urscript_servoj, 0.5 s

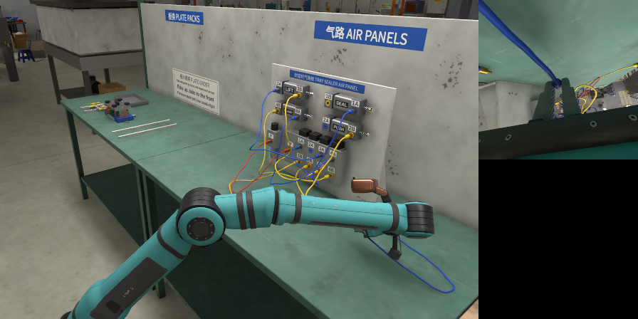R joints 15 37 59 49 105 -111, 950 -72 927, -14 79 -60, -99 -17 0, 12. Base. Camera 318 -902 1597, 25 88 -41, 96 -28 0
servoj([0.2634, 0.6539, 1.0279, 0.8524, 1.8375, -1.9325])
rq_move(227)
set_base([0.000, 0.000, 0.0000])

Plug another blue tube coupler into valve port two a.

servoj([0.2447, 0.3226, 1.4046, 0.9227, 1.5135, -1.7209])
rq_move(255)
